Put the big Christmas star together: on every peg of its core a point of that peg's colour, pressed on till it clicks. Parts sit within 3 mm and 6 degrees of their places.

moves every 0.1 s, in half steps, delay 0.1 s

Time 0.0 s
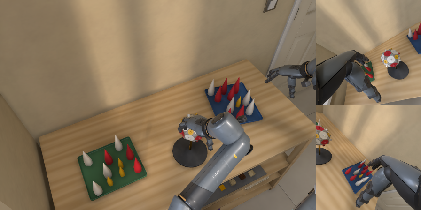C551 R626714445499600501438499579096t517487622i529606624m506607625r482607621e705724396 L533709382500600500562500421096t517513622i529394623m506393625r482393621e503693290

hold
R500496500 L500496500
R500486500e500486500 L500486500e500486500
R500470500e500472500 L500472500e500470500
R501458498e500460500 L501460498e500460500
R501450498e500450500 L501450498e502456501
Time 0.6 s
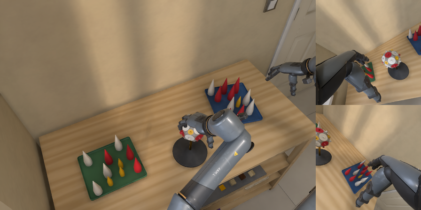C551 R626708445499600500438499579096t517487622i529606624m506607625r482607621e705718396 L533703382500600500562500421096t517513622i529394623m506393625r482393621e503688290

R500450500e500450500 L500450500e502456501
R500458500e500458500 L500456500e500460500
R500462500e500462500 L500460500e500462500
R500460500e500462500 L500462500e500462500
R498460499e500460500 L500460500e500462500
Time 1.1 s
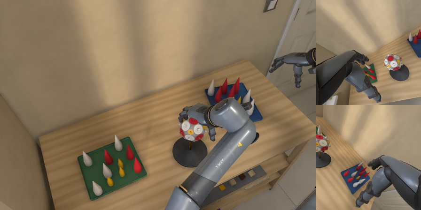C551 R626695445499600500438499579096t517487622i529606624m506607625r482607621e705706396 L533690382500600500562500421096t517513622i529394623m506393625r482393621e503677290

R498464499e500464500 L500464500e500462500
R500462500e500464500 L500462500e500462500
R500464500e500464500 L500464500e498462499
R500462500e500462500 L501460498e498460499
R501460498e500462500 L501460498e498460499
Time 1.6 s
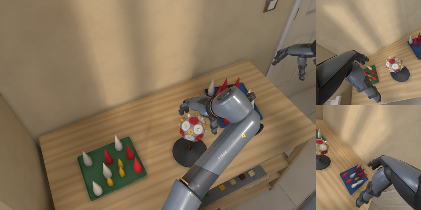C551 R626685445499600500438499579096t517487622i529606624m506607625r482607621e705695396 L533680382500600500562500421096t517513622i529394623m506393625r482393621e503666290

R501466498e500468500 L500468500e499462497
R500480500e502480501 L500482500e498472496
hold
hold
hold
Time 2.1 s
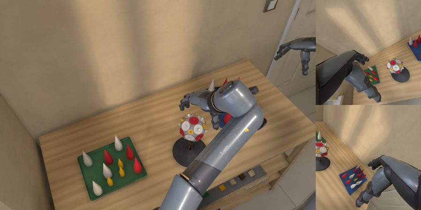C551 R626680445499600500438499579096t517487622i529606624m506607625r482607621e705691396 L533676382500600500562500421096t517513622i529394623m506393625r482393621e503660289

hold
hold
B500500502
B501500510
B504500524
R496500500 L496500500 B506500540
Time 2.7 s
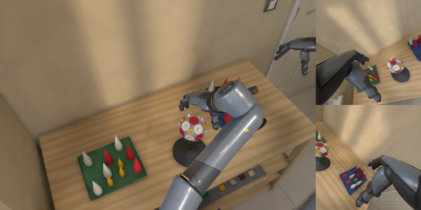C551 R625680445499600501438499578096t517487622i529606624m506607625r482607621e704691397 L533675381500600500562500422096t517513622i529394623m506393625r482393621e503660289

L491500499 B507500552
R491500499 B508501561
R495498496 L496500495 B510501568
B510501572
B510501573
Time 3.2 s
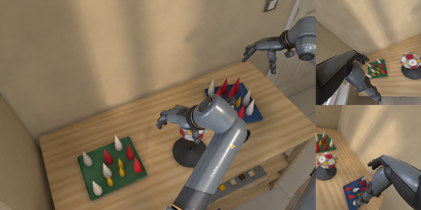C551 R587680445499600500422499562096t517487622i529606624m506607625r482607621e671690417 L511675361500600500579500438096t517513622i529394623m506393625r482393621e504660261

B510501573
B510501569
B509501562
B508501552
B506500540
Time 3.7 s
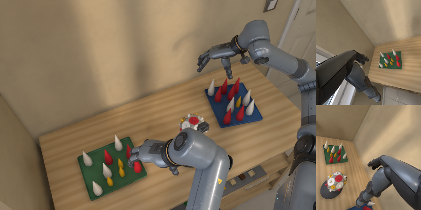C551 R548680435499600500409499542096t517487622i529606623m506607625r482607621e641690428 L495675336500600500591500458096t517513622i529394623m506393625r482393621e511660240

L504498502 B504500527
R506500503 B502500514
R506500503 L505498504 B501500500
B503500487
B506500475
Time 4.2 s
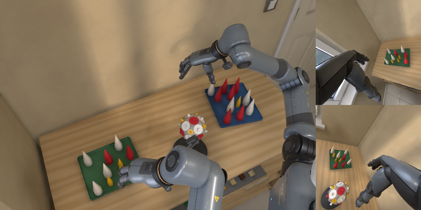C551 R536680429499600500406499534096t517487622i529606623m506607625r482607621e629690430 L490675326500600500594500466096t517513622i529394623m506393625r482393621e513660233

R500500504 B509500463
L499502505 B512500452
R500502504 B515499442
R502502503 L501500504 B517499435
B519499429
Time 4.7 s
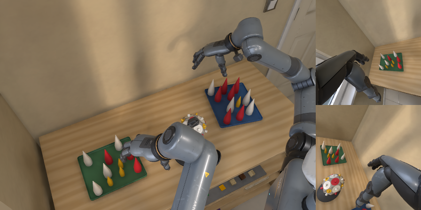C551 R553680444499600500413499549096t517487622i529606623m506607625r482607621e646691428 L491675350500600500587500451096t517513622i529394623m506393625r482393621e496660256

R503500500 B520499425
B520499422
L501500501 B520498421
B520498422
B519498426
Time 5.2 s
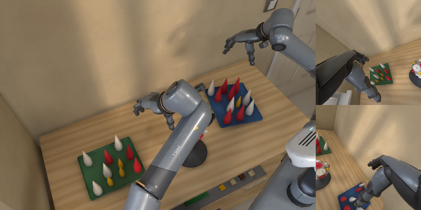C551 R586680460499600500430499572096t517487622i529606623m506607625r482607621e672691419 L500675388500600500570500429096t517513622i529394623m506393625r482393621e479660297

B518499433
B516499440
B514499448
L498498495 B511499458
R499498497 B508499470
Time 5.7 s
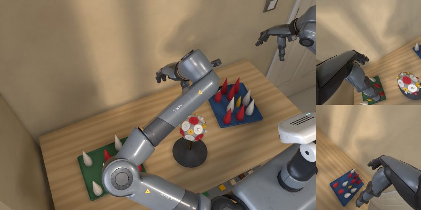C551 R617680467499600500449499586096t517487622i529606623m506607625r482607621e689691407 L516675416500600500551500414096t517513622i529394623m506393625r482393621e474660330

B505500481
R497498497 L497500497
R494498498 L495500496
hold
hold
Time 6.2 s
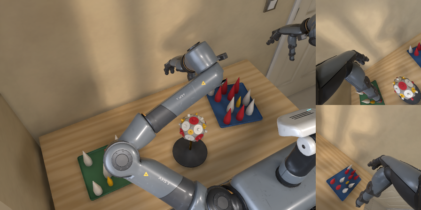C551 R622680467499600501453499588096t517487622i529606623m506607625r482607621e691690405 L519675421500600500547500412096t517513622i529394623m506393625r482393621e474660335

hold
hold
hold
hold
hold
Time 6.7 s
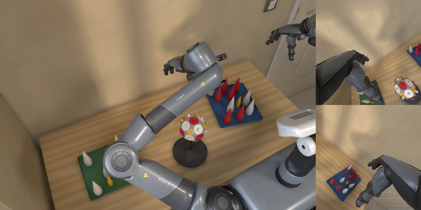C551 R622680467499600501453499588096t517487622i529606623m506607625r482607621e691690405 L519675421500600500547500412096t517513622i529394623m506393625r482393621e474660335

hold
Lr501508501
Lr503537497
Lr505562472
Lr504555453
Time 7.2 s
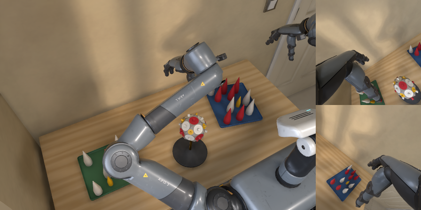C551 R622680467499600501453499588096t517487622i529606623m506607625r482607621e691690405 L519675421500600500547500412096t517513622i529394623m506393625r483406622e474660335

Lr501528452
hold
Lr500500490
Lr500499496
L491512497500498500500t500495501i499505501m500506500
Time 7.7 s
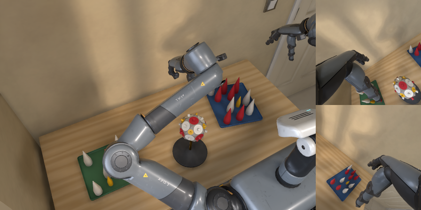C551 R622680467499600501453499588096t517487622i529606623m506607625r482607621e691690405 L519675421500600500547500412096t517513622i529394623m506393625r487460568e474660335

L475532493500494500500t500489502i499511501m500511500
L453556489500488500500t500487502i499511501m500512500
L437576486500480500500t500488501i499512500m500512500
L428588482500472500500t500493500i499512500m500512500
L424594481500468500500i499511500m500512500
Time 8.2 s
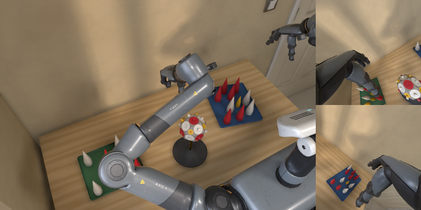C551 R622680467499600501453499588096t517487622i529606623m506607625r482607621e691690405 L510687419500600500555500417077t517500625i528407625m506406625r487459566e470665329

L424596481500462500500t500497498i499511500m500512500
L426596482500458500500t500491499i500504500m500506500e488524468
L425594484500456500500t500489500i500505500m500505500
L425592484500454500500t500498500i500501500m500501500
L426594482500454500500t500491500i499507499m500507499r500500499
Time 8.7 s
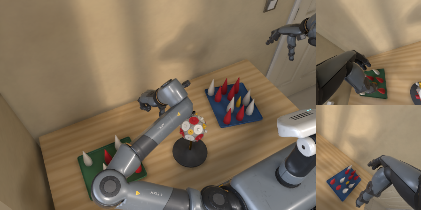C551 R622680467499600501453499588096t517487622i529606623m506607625r482607621e691690405 L487715413500600500584500446050t517488623i526421625m506421625r487459566e465675318

L426594482499454502500t500499500i500502500m500502500r500501500
L426594482499454502500t500495500
L426594482500456500500t500491499i500504500m500504499
L425594484500458500500t501478496i499511498m500510497r500500497e496528505
L423594483500462500500t500498500i500501500m500501500r500499500e497530508
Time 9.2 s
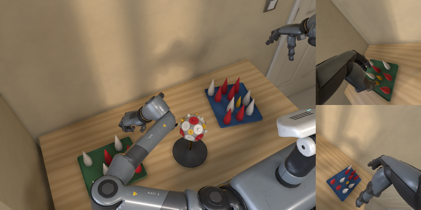C551 R622680467499600501453499588096t517487622i529606623m506607625r482607621e691690405 L467741408501600500599499486037t517480623i526427625m506427624r487460566e463684318

L426592482500468500500t500507501i500495500m500495501e497532503
L430590481502472501500m500493502r500500502e499532508
L442576485501480503500
L455556488499488502500
L472534494500494500500
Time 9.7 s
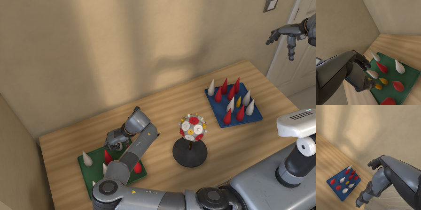C551 R622680467499600501453499588096t517487622i529606623m506607625r482607621e691690405 L448765403500600500599500512042t517482624i526424624m506424625r487460567e463692319

hold
hold
L503498499
hold
hold
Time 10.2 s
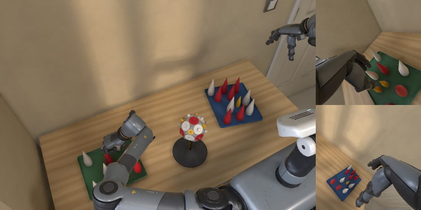C551 R622680467499600501453499588096t517487622i529606623m506607625r482607621e691690405 L446767403500600500599500514042t517483624i526424624m506424625r487460567e463693319

hold
L501540496t500494500i500504500m500505500
L503582492
L503612492502500501500t500494500i500504500m500505500e503546520
L499616497t500496500i500504500m500505500
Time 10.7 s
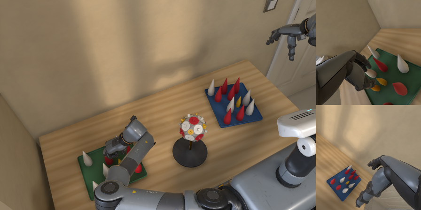C551 R622680467499600501453499588096t517487622i529606623m506607625r482607621e691690405 L446782402500600500599500514032t517477624i526428624m506429625r487460567e463699322

L501596498t500496500i500504500m500505500
L503566499t500496500m500505500
L500532500t500496500i500503500m500505500
L500510500t500496500i500503500m500505500
L500500500t500496500i500504500m500505500
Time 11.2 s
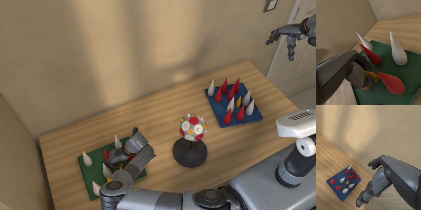C551 R622680467499600501453499588096t517487622i529606623m506607625r482607621e691690405 L446798402500600500599500513021t517472624i525433624m506437625r487460567e464707325

Lt499496500m500505500
Lt499496500i500504500m500505500
Lt500495500m500505500
Lt500500499i500504501m500500499
Lt500500499i500504500
